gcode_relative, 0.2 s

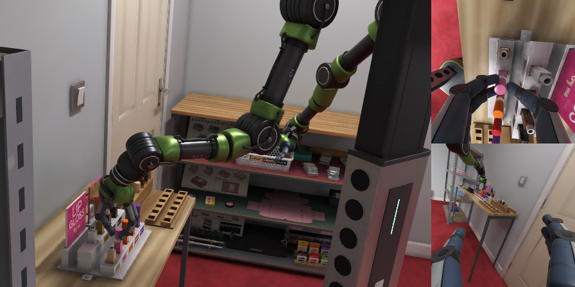R 469 -90 113, -3 100 1, 90 2 43, 126, tips 0 -75 146, 12 74 147, -12 74 147. L 158 731 85, -4 -4 -100, 73 68 -5, 12, tips 0 14 144, 12 -15 146, -12 -15 146. Base. Camera -835 1248 705, 74 -60 -31, -61 -79 10

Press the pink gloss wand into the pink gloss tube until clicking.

T2 G91 G1 X3.3 Y-1.6 Z20.5 A0.0 B0.0 C0.0 S20.3
T2 M100 (thumb) 0.0 4.9 1.1
T2 M100 (index) 0.0 -5.0 0.1
T2 M100 (middle) 0.0 -5.2 0.1
